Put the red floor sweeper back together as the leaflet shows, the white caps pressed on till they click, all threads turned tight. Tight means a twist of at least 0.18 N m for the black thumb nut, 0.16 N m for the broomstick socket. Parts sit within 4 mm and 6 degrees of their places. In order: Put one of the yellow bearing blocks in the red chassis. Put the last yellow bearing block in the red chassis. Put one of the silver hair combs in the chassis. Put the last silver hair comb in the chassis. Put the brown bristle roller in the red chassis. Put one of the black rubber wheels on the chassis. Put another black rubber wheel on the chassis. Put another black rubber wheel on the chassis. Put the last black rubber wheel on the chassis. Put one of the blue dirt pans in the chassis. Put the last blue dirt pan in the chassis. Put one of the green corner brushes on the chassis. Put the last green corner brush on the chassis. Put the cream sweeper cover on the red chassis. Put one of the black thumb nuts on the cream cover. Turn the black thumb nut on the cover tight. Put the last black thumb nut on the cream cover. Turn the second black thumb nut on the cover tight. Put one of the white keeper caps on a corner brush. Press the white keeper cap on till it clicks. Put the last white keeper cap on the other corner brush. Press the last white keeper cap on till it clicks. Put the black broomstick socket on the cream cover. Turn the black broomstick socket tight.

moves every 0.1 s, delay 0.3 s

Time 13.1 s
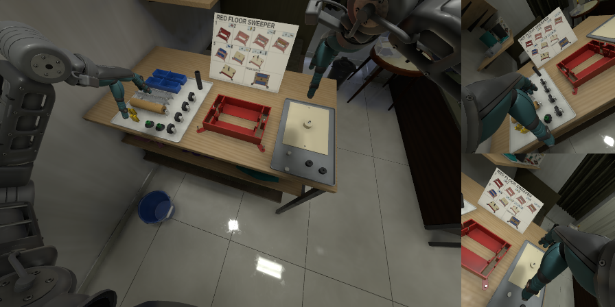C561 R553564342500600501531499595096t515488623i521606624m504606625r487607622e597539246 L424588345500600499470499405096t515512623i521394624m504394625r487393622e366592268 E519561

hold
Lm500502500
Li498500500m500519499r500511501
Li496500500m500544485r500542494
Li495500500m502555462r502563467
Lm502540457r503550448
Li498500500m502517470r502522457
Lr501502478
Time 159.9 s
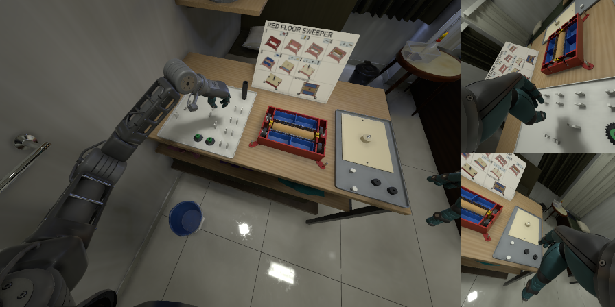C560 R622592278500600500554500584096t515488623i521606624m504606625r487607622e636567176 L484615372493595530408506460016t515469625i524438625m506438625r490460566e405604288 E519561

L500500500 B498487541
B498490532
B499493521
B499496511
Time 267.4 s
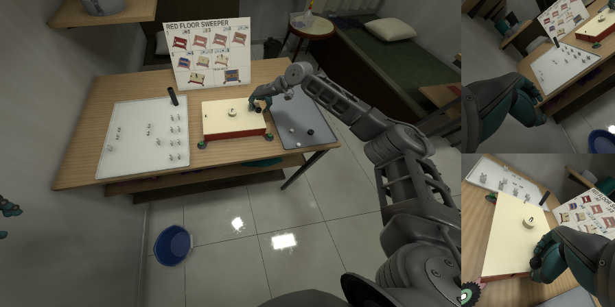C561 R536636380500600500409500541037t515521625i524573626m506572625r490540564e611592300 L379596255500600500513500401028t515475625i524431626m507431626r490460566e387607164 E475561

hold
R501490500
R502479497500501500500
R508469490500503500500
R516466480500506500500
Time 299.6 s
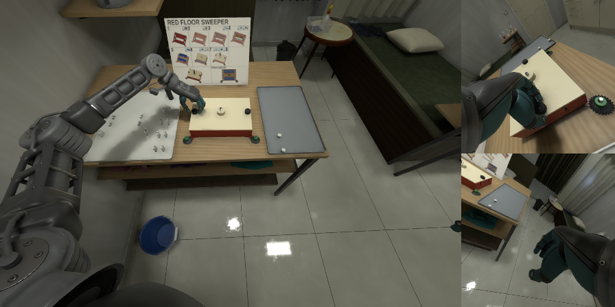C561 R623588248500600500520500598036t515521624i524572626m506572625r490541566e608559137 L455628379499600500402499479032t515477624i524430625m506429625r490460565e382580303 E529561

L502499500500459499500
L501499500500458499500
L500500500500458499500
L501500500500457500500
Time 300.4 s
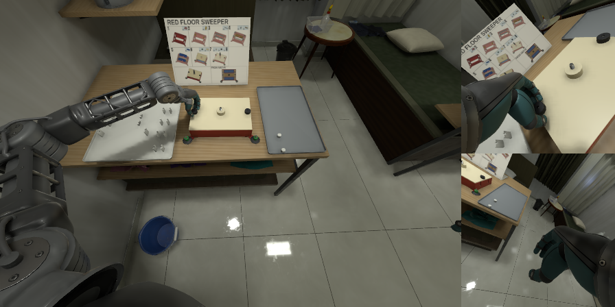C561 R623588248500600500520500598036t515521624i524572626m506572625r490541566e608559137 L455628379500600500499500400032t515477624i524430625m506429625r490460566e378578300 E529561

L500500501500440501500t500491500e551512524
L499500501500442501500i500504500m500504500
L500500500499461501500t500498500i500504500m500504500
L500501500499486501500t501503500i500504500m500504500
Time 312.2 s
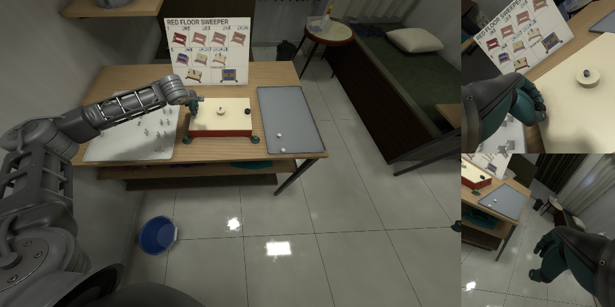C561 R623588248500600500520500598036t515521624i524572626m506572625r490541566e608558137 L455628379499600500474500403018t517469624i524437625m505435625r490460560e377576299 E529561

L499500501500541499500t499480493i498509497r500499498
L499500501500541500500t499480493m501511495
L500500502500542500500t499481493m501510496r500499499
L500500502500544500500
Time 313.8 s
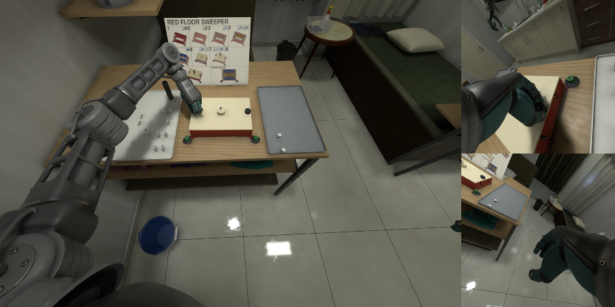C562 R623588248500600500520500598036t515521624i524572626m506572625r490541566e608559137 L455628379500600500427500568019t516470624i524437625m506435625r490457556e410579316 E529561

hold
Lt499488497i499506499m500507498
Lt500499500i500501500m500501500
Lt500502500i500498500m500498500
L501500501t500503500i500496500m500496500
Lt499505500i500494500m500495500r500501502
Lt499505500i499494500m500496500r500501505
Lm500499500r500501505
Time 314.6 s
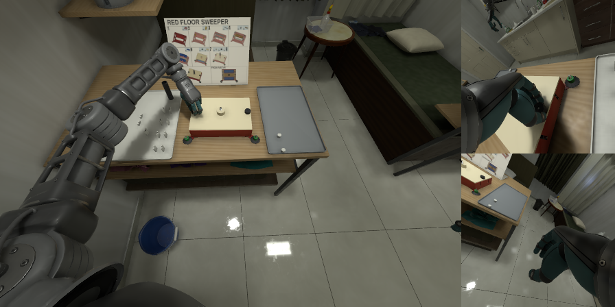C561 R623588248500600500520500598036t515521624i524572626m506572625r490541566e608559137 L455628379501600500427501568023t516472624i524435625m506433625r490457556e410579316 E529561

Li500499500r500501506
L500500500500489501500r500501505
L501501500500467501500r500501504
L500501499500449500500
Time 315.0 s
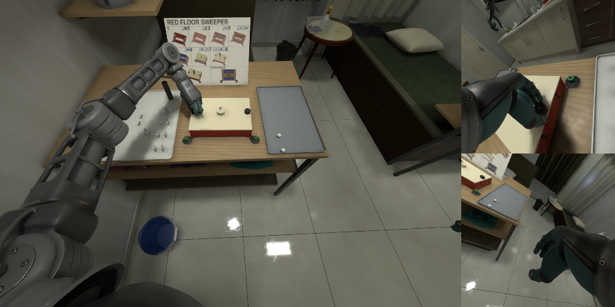C561 R623588248500600500520500598036t515521624i524572626m506572625r490541566e608559137 L455628379501600500427501568033t515477624i523429625m506429625r490459561e410579316 E529561

L499500498500441499500e435498470
L500499499500442499500
L501499499500448499500
L502500499501454499500
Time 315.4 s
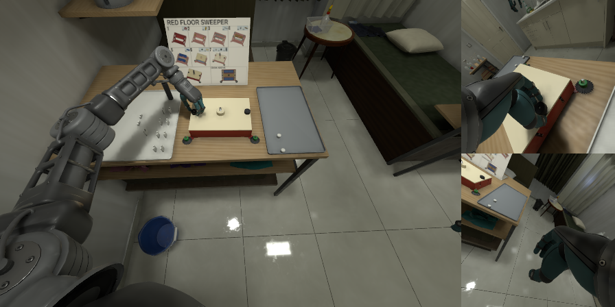C561 R623588248500600500520500598036t515521624i524572626m506572625r490541566e608559137 L455628379499600500403499525033t515477624i524429625m506429625r490460566e390581308 E529561

L501500499501457499500
L501500499500458499500
L501500499500459499500
L501499500500459499500
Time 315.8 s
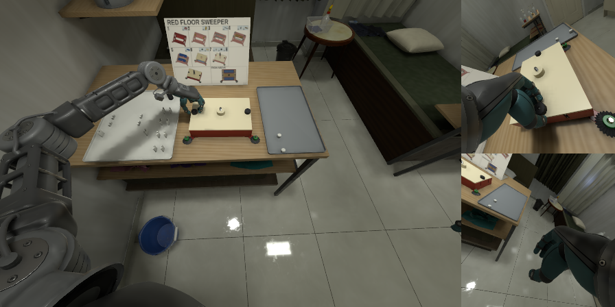C561 R623588248500600500520500598036t515521624i524572626m506572625r490541566e608559137 L455628379499600500415499448033t515477624i524429625m506429625r490460566e377577299 E529561

L500500500500458499500
L501500501500456499500
L500500501500450500500
L500500502500444500500
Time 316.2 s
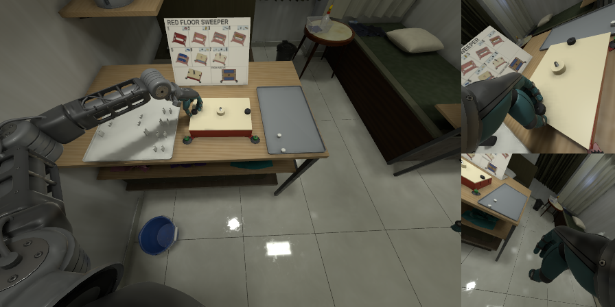C561 R623588248500600500520500598036t515521624i524572626m506572625r490541566e608559137 L455628379500600500451500413033t515477624i524429625m506429625r490460566e375576298 E529561

L500500502500440500500
L500500501500439500500t500496500i500505500m500505500e547513526
L500500501499439501500
L500500501499444501500t500496500i500505500m500505500
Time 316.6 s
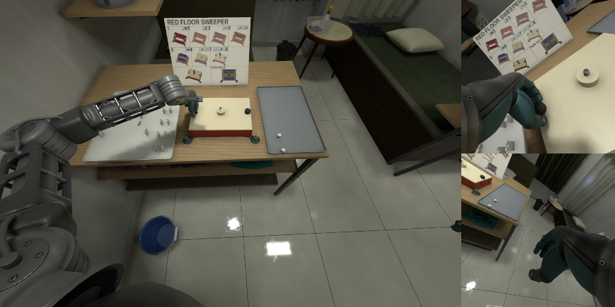C561 R623588248500600500520500598036t515521624i524572626m506572625r490541566e608559137 L455628379501600500532500405033t515477624i524429625m506429625r490460566e386581305 E529561

L501500500499464501500t500497500i500505500m500505500
L500500499500489501500t501494499i499503499m500503499
L499501499500521501500t502482495i498508497m500510496r500500498
L500501499499545500500t503473490i498512495m500514493r500500497
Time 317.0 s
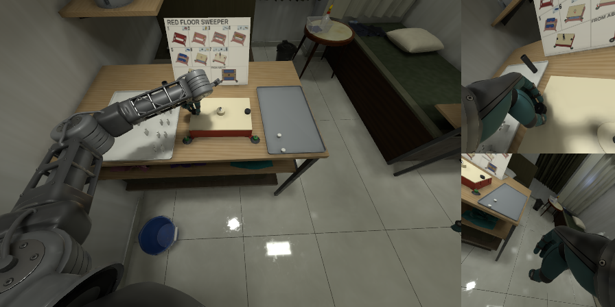C561 R623588248500600500520500598036t515521624i524572626m506572625r490541566e608559137 L455628379501600500586499448024t515474624i524435625m506434626r490460566e403586312 E529561

L500500498499557500500t501479493i499510497m500511495r500500497e452485481
L500500498500560500500t501476491i499511496m499512494r500500497
L500500498500561500500t501473490i498513496m499514494r500500497
L500500498500560499500t501471488i498514495m499515493r500500497
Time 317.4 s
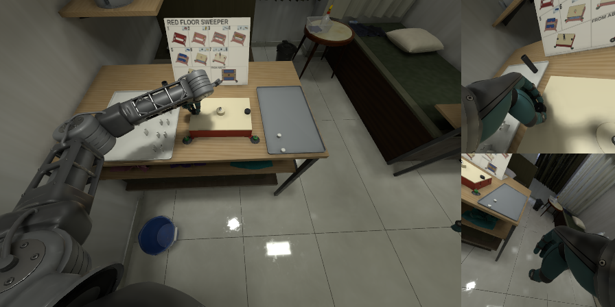C561 R623588248500600500520500598036t515521624i524572626m506572625r490541566e608559137 L455628379500600500562500422019t517471624i523437625m506435625r490460564e391583308 E529561

L500500499500554499500t501473489m500515494r500500497
L500500499500547499500t500475490i498513495m500514494r500499497
L500500500500543499500t500477492i498512496m500513495
L500500500500542499500t500478492r500499498
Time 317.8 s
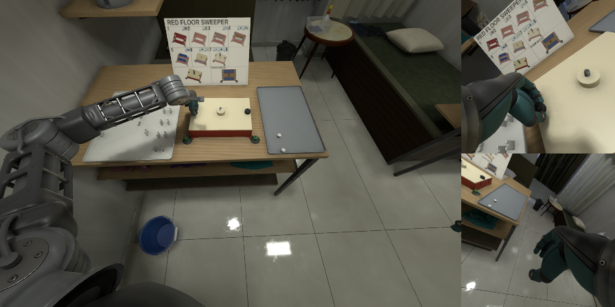C561 R623588248500600500520500598036t515521624i524572626m506572625r490541566e608559137 L455628379499600500483500401019t516469623i524437625m505435625r490460560e377577299 E529561

L500500500500541499500t501479492i498511497m500512495r500499499
L500500501500541500500i498510497
L500500501501543500500t500480493r499499499
L500500501501544500500m501511496e523508517
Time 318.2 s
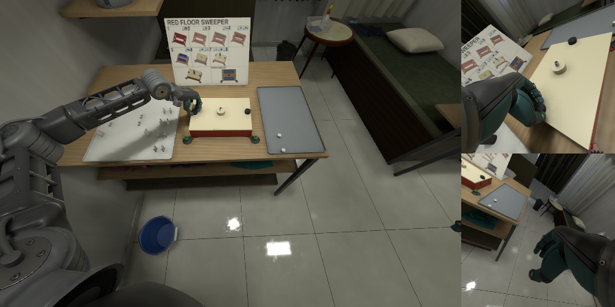C561 R623588248500600500520500598036t515521624i524572626m506572625r490541566e608559137 L455628379500600500429500430019t515470624i524437625m505435625r490458557e375577298 E529561

L500500502500548500500t500480493i498509497r500499499
L500500502500554501500
L500501502500559501500
L500501502500560501500
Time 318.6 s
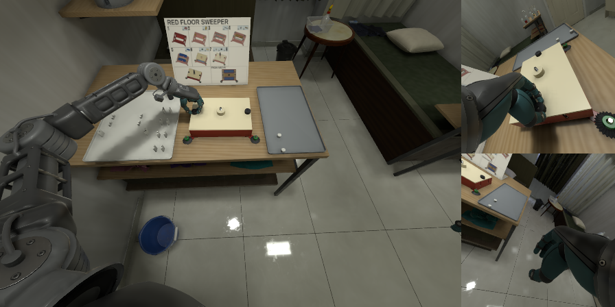C561 R623588248500600500520500598036t515521624i524572626m506572625r490541566e608559137 L455628379500600500400500492019t516471624i524437625m506435625r489457556e384580304 E529561

L501500501500546501500
L501500501500523501500
Lt498479492i498511496m499511495
hold
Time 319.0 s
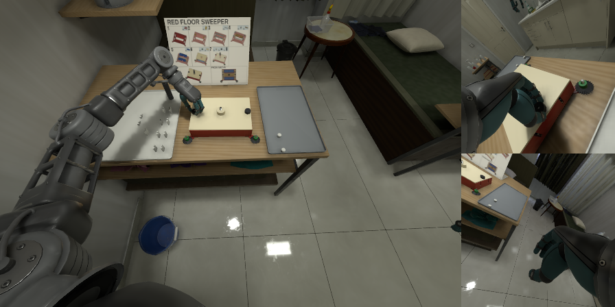C562 R623588249500600500520500598036t515521624i524572626m506572625r490541566e608559137 L455628379501600500423501564019t517470623i524437625m507435625r490457555e408581315 E529561

Lt498480493i499510497
L501500501t499490497i499505499m500505498
Lt501500500i500499500m501500500
Lt501502500i500497500m501497500
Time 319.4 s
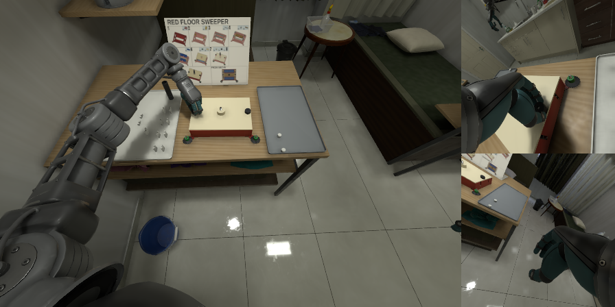C562 R623588248500600500520500598036t515521624i524572626m506572625r490541566e608559137 L455628379501600500427501568019t516471623i524437625m506436625r490457555e410580316 E529561

Lt500504500i500496500m500496500
Lt499504500i500496500m500496500
hold
Li500498500m500498500r500501503
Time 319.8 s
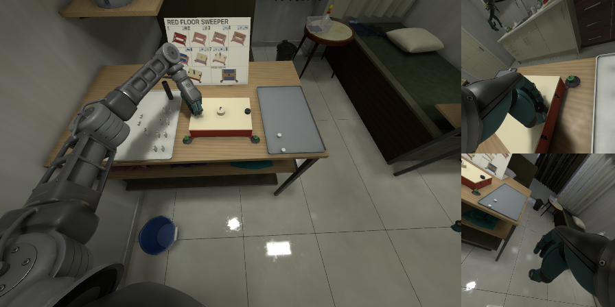C561 R623588248500600500520500598036t515521624i524572626m506572625r490541566e608559137 L455628379500600500427501568024t517473624i524434625m507433625r490457555e410580316 E529561

Lr500501505
L500500500500485500500i500499500r500501505e480500495
L500500500500463500500t499501500i500499500r500501505
L498500498500446500500r500501505
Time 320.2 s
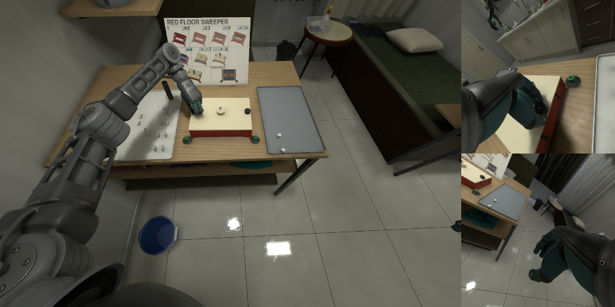C561 R623588248500600500520500598036t515521624i524572626m506572625r490541566e608559137 L455628379500600500427500568031t516476624i524431625m507429625r490458558e410580316 E529561

L498500498500440500500r500501504
L501499498500443499500r500501503e446490470
L502499499501450498500t500500501
L501499499501455498500
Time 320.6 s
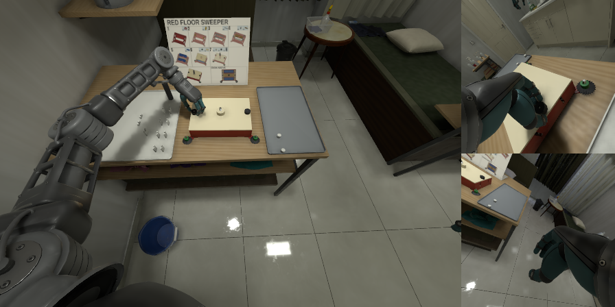C561 R623588248500600500520500598036t515521624i524572626m506572625r490541566e608559137 L455628379499600500402499520032t515477624i524430625m507429625r490459564e389582307 E529561

L501500499500457499500
L501500499500458499500
L501500500500459499500
L501500500500458499500
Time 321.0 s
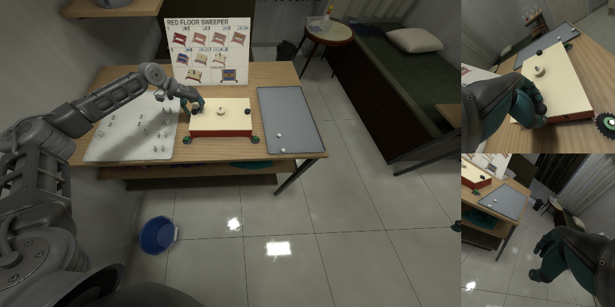C561 R623588248500600500520500598036t515521624i524572626m506572625r490541566e608559137 L455628379499600500412499452033t515477624i524430625m507429625r490460566e376577299 E529561

L501500500500457500500
L501500500500455500500
L500500501500449500500
L500500502500443500500
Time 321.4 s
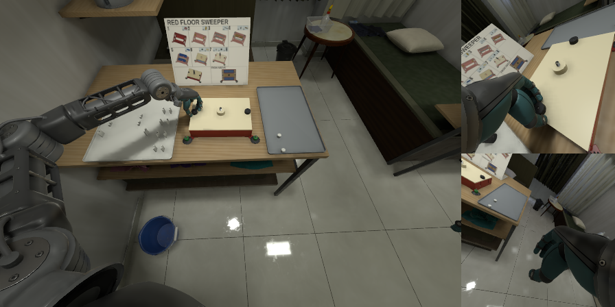C561 R623588248500600500520500598036t515521624i524572626m506572625r490541566e608559137 L455629379500600500462500408033t515477625i524430625m507429625r490460566e375576298 E529561

L500500502500440500500
L500500502500440500500t500491499i500507500m500508500e548515525
L500500501500440501500t500494499i499501500m500502500
L500500500500447501500t500499500m500501500
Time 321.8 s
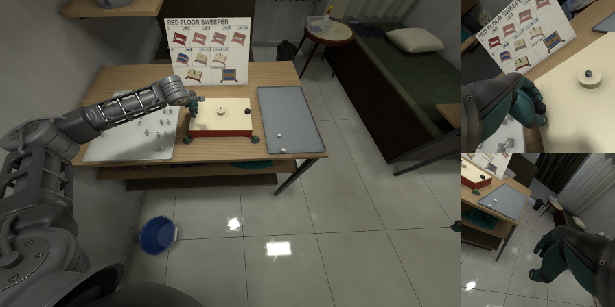C561 R623588248500600500520500598036t515521624i524572626m506572625r490541566e608559137 L455628379501600500537500407033t515477625i524430625m507429625r490460566e387582305 E529561

L500500500499468501500i500504500m500505500
L499500500499488501500i500503500m500505500
Lt500497499i500499500m500501499
Lt501486496i499502499m499504497r500500498
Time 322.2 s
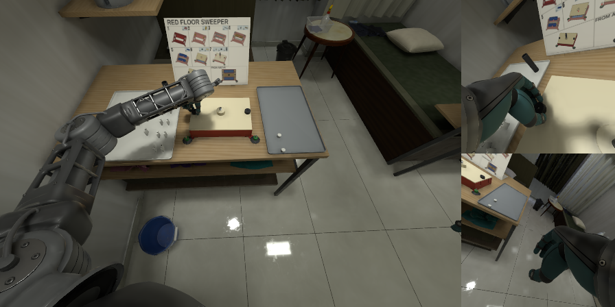C561 R623588248500600500520500598036t515521624i524572626m506572625r490541566e608559137 L455628379501600501586500450026t515473624i523432625m507432625r490460566e404587312 E529561

Lt501483495i499504498m499505497r500500497
L500500500i500505499m499507498r500500497
Lt501484495i500506498m500509497r500500497
Lt501480494i499508498m500511496r500500497
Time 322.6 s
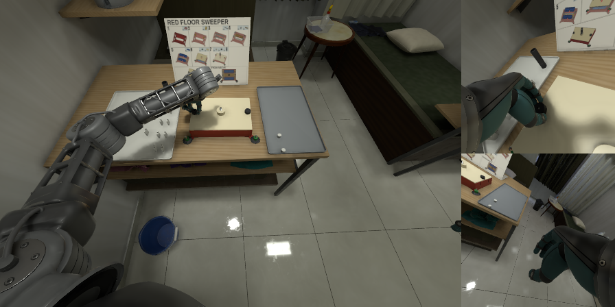C561 R623588248500600500520500598036t515521624i524572626m506572625r490541566e608559137 L455628379500600500588500453022t516471624i523434625m506435625r490460565e405587313 E529561

L500500500500513500500t502478493i499509498r500500497
L500500500500532500500m499511496r500500497e470491491
L500500500500544499500t502477492i499510497m499512495r500499497
L500500500500548499500t502473490i498511496m500514494
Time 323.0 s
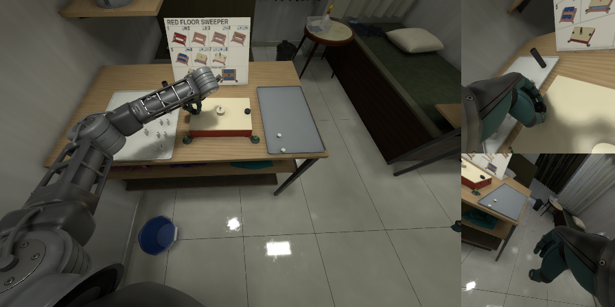C561 R623588248500600500520500598036t515521624i524572626m506572625r490541566e608559137 L455628379500600500588500452020t515470623i523435624m506435625r490460561e403587312 E529561

L501500499500548500500t502470488i498513496m500514494r500499498
L501499499500548500500t502468487i498513496m500515494r500499498
L501499499500548499500i498514495
L501500499500548499500t501469487m500516493r500499499
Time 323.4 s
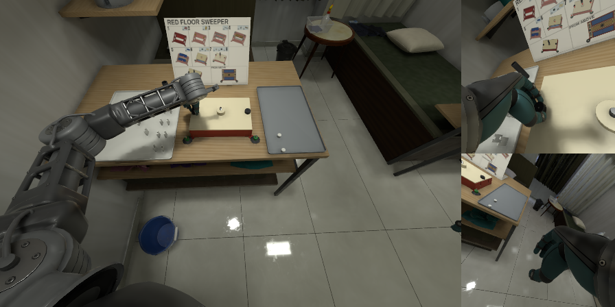C562 R623588248500600500520500598036t515521624i524572626m506572625r490541566e608559137 L455628379500600500545500411019t516470624i523436624m506436624r490459558e387582306 E529561

L501500499500547499500
L501500500500545499500
L501500500501543499500
L501499500501542500500
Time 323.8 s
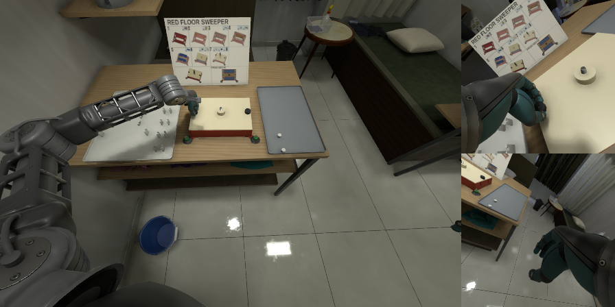C561 R623588248500600500520500598036t515521624i524572626m506572625r490541566e608559137 L455628379499600500478500402019t516469624i524436625m506435625r490458556e376578298 E529561

L501499500500542500500e506501505
L501500500500543500500
L501500500500544500500
L501500500500545500500
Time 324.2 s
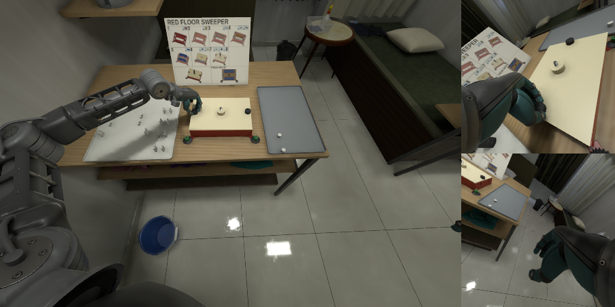C561 R623588248500600500520500598036t515521624i524572626m506572625r490541566e608559137 L455628379500600500426500432019t515470624i524436624m506435625r490457556e376577298 E529561

L501500501500547500500
L501500501500548500500
L501500500500549501500e549501526
L501500500500549501500
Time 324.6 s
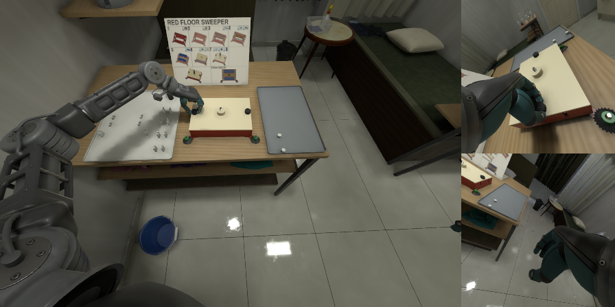C561 R623588248500600500520500598036t515521624i524572626m506572625r490541566e608559137 L455629379500600500401500488019t516470624i524436624m506435625r490457556e386581305 E529561

L501500500500545501500
L501500499500529501500
L500500499500513501500t498469486m500514494
hold
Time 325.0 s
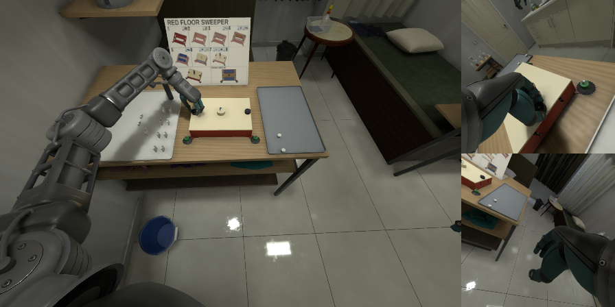C561 R623588248500600500520500598036t515521624i524572626m506572625r490541566e608559137 L455628379501600500416501554019t517470624i524436625m506436625r490457556e406581314 E529561

L500500499
Lt497476491i498511497m500510496
Lt498492498i499504499m500504499
Lt500501500i500499500m500499500
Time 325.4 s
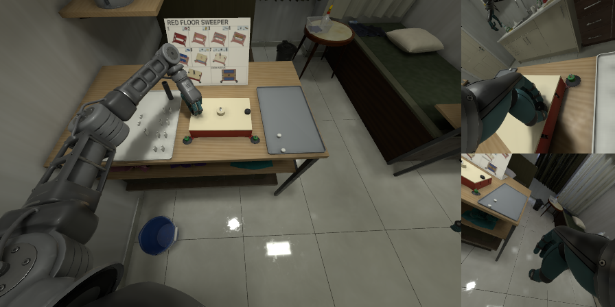C561 R623588248500600500520500598036t515521624i524572626m506572625r490541566e608559137 L455628379501600500427500568019t519470624i524436625m506437625r490457556e410581316 E529561

Lt500503500i500497500m500497500
Lt500504500i500495500m500495500
Lt497507500i500492500m500492500r500502504
Lt496507500i500496500r500503506
Lt497504500m500497500r500502508
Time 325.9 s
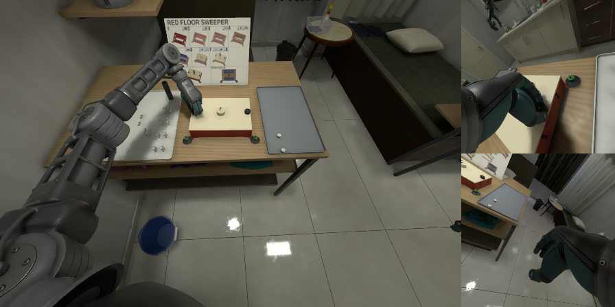C561 R623588248500600500520500598036t515521624i524572626m506572625r490541566e608559137 L455628379500600500427500568026t519474624i523432625m506433625r490457556e410580316 E529561

Lt498501500
Lt499499500r500500504
hold
hold
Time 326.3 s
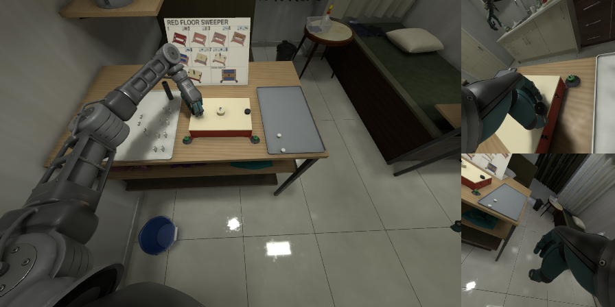C561 R623588248500600500520500598036t515521624i524572626m506572625r490541566e608559137 L455628379500600500427500568037t516480624i523428625m506428625r490460564e410580316 E529561

hold
hold
L499501500
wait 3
L500500500500476501500t500498500m500501500
L500499500500452501500t500492499i500502500m500504499r500499499e443506479
L498499498500440500500t501486497i500506499m500506498r500500497
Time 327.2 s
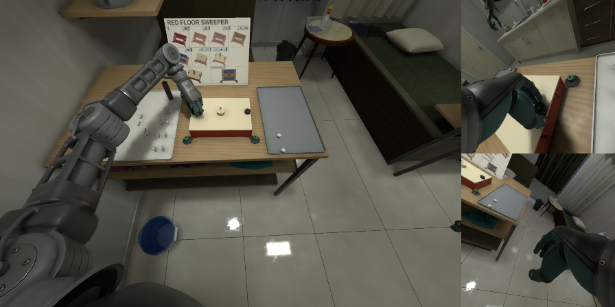C561 R623588248500600500520500598036t515521624i524572626m506572625r490541566e608559137 L455629379500600500427500568036t515479624i523428625m506428625r490460566e410581316 E529561

L499498498500441499500t501485496i499507499m500507498r500500497
L502498499500445498500t499506501i500499501m500498501r500500502
L503498499500450498500t500510502i500496501m500497502
L502499499500454498500t502510502m500496502e474485483
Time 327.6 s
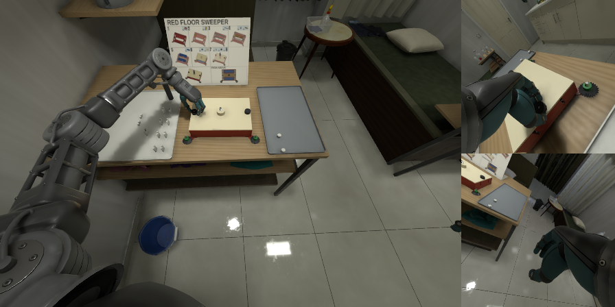C561 R623588248500600500520500598036t515521624i524572626m506572625r490541566e608559137 L454629379498600500400498501022t515469623i523432624m506432624r490460563e387582306 E529561

L501499499501457499500t501504500i500499500m500498500
L501499499501459499500t501500500
L502500499500459499500t500498500m500501500
L501500500500458499500
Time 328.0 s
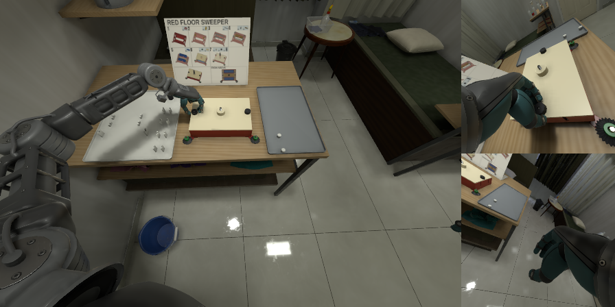C561 R623588248500600500520500598036t515521624i524572626m506572625r490541566e608559137 L455628379499600499417499445035t515479625i523429625m506429626r490460566e376576298 E529561

L501500501500457500500
L500500501500452500500
L500500502500446500500
L500500502500441500500
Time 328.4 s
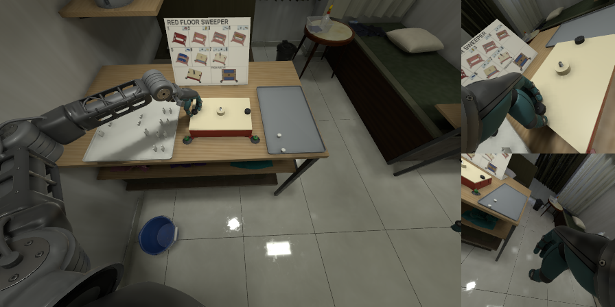C561 R623588248500600500520500598036t515521624i524572626m506572625r490541566e608559137 L455628379500600500469500405033t515478625i523429625m506429626r490460566e376577298 E529561

L501499502500440500500t500497500i500502500m500503500
L500499501500439500500t500489500i500511500m500506500
L499500501499440501500m500506500e553513521
L500501500499456501500t500498500i500505500m500506500
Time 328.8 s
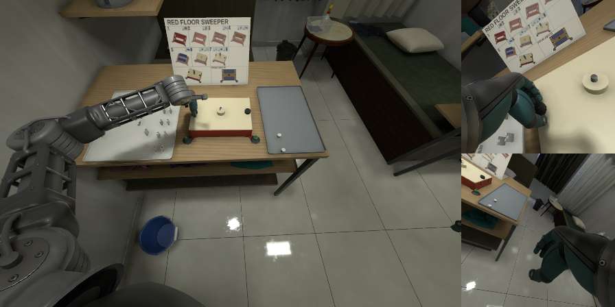C561 R623588248500600500520500598036t515521624i524572626m506572625r490541566e608559137 L455628379501600500546500411032t515477625i523430625m506430626r490460566e389583306 E529561

Lt502491497i500503499m500505498r500500499
L499501499500495501500t504478493i498509497m499511495r500500497
Lt506470488i498512495m499514493
Lt506467486i497515494m499516492r500500497
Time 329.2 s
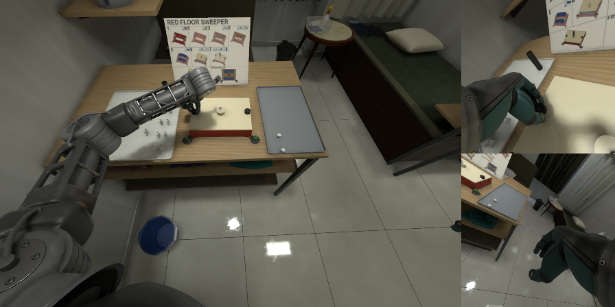C561 R623588249500600500520500598036t515521624i524572626m506572625r490541566e608559137 L455628380501600501588500453022t513473625i524437626m507434626r490460566e404587312 E529561

Lt506466485m499517492r500500497
Lt506470488i498514495m499515493
Lt503486496i499506498m500507497r500499500
Lt500501500i500499500m501500500r500500502
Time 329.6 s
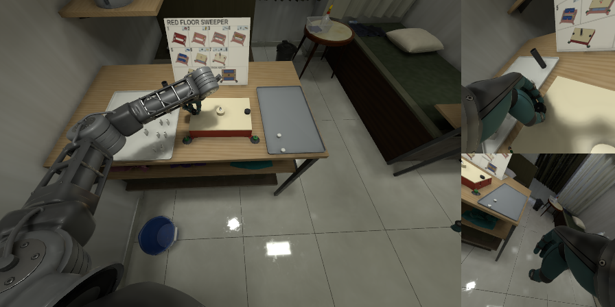C561 R623588248500600500520500598036t515521624i524572626m506572625r490541566e608559137 L455628379500600501588500453019t513470624i524438625m506435625r490460562e404587312 E529561

Lt500503500i500497500m501497500
Lt500504500i500496500m500495500
Lt501506500i500492500m500492500r500500501
Lt501506500m500495500r500500502
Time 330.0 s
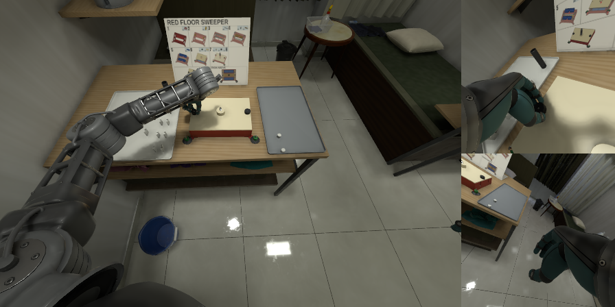C561 R623588248500600500520500598036t515521624i524572626m506572625r490541566e608559137 L455628379500600501588500453023t513473624i524436625m506434625r490459563e404587312 E529561

Lt501504500m500498500r500500502
Lt501501500r500500502
hold
hold
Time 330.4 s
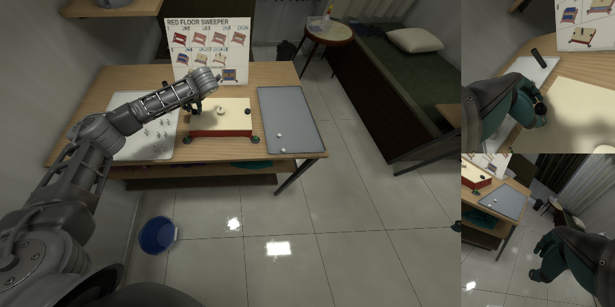C561 R623588248500600500520500598036t515521624i524572626m506572625r490541566e608559137 L455628379500600501589500454036t515479624i524428625m506427625r490460565e404587312 E529561

hold
Lt500491500i499508500m500509500
L500499499499500500500t500488500i499512500m500512500
Lt500494500i500506500m500506500
Lt501492498i500502499m500502498r500500499
L501500500t502479492i499508496m499508495r500500497
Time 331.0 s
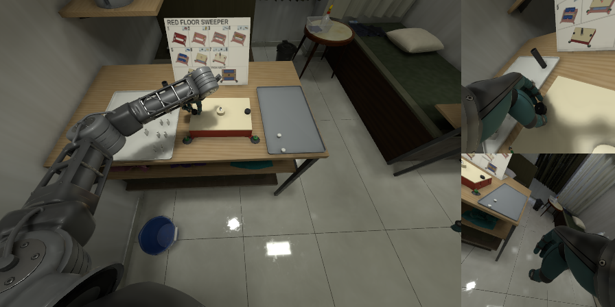C561 R623588248500600500520500598036t515521624i524572626m506572625r490541566e608559137 L455628379500600500589500454023t515473625i524434626m506434626r490460566e404587312 E529561

Lt504468486i498514494m499514493
Lt504469486i497515494m499515493r500500497
Lt504469487i497516495m500516493r500500497
hold
